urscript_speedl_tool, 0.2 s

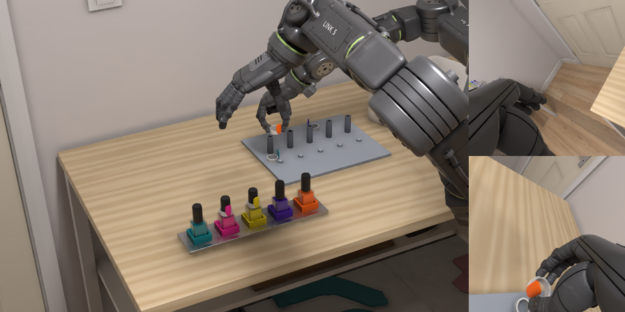R 59 875 1620, 0 100 0, -98 0 21, 21, tips 12 21 105, 20 54 106, 5 55 105, -8 35 49, -18 34 45. L 8 581 1113, 0 100 0, 100 0 2, 81, tips 13 10 103, 18 -89 104, 3 -90 105, -11 -90 102, -24 -88 86. Base. Camera 993, -2 51 86, 100 4 0

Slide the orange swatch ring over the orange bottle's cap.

speedl(in_tool([0.201, -0.122, -0.018, 0.00, 0.00, 0.20]), a=5) # right
rq_move(234) # right
set_thumb([0.000, 0.000, 0.000]) # right
set_index([0.000, 0.000, 0.000]) # right
set_middle([0.000, 0.000, 0.000]) # right
set_ring([0.000, 0.000, 0.000]) # right
set_little([0.000, 0.000, 0.000]) # right
speedl(in_tool([0.000, 0.000, 0.000, 0.00, 0.00, 0.00]), a=5) # left
rq_move(0) # left
set_thumb([0.000, 0.000, 0.000]) # left
set_index([0.000, 0.000, 0.000]) # left
set_middle([0.000, 0.000, 0.000]) # left
set_ring([0.000, 0.000, 0.000]) # left
set_little([0.000, 0.000, 0.000]) # left
set_base([0.000, 0.000, 0.00])
